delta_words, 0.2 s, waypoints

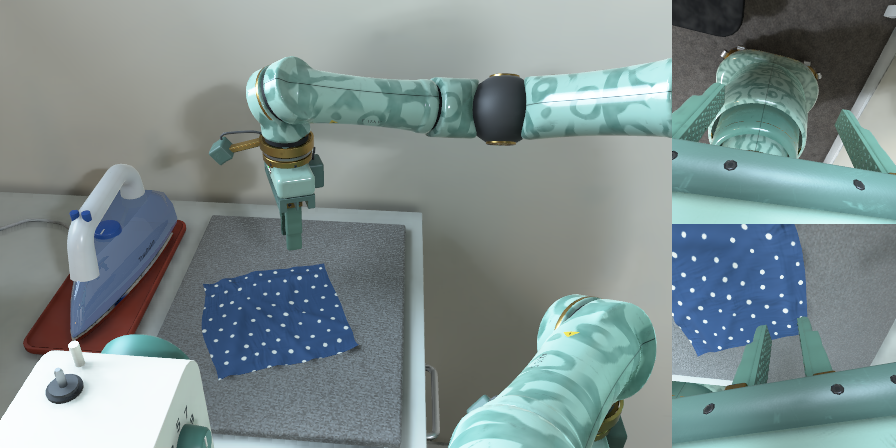R -67 525 726, -1 100 -1, -26 1 97, 28. L 213 594 374, 1 100 0, 10 0 100, 110. Camera 1384, 0 57 82, 100 1 0

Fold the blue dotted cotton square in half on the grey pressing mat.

R left 9 down 7 away 2 tipaway 0 L down 1
